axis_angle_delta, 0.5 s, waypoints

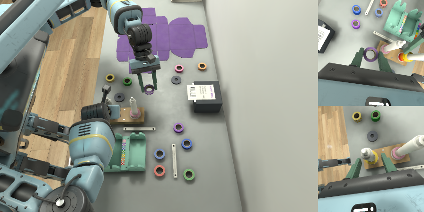R 375 39 88, 0 58 -82, 100 0 0, 58. L 533 112 130, 13 -55 -82, -98 -21 -1, 41. Base. Camera 574 -431 882, 0 52 -85, 100 -1 -1

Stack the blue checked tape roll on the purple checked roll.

right position: 6.6 -6.7 2.2; rotation: 0.01 -0.03 1.00 4.9
left position: -6.3 -1.7 4.9; rotation: -0.03 0.05 -1.00 11.5; gripper: 3.6
base: 0.0 0.0 0.0
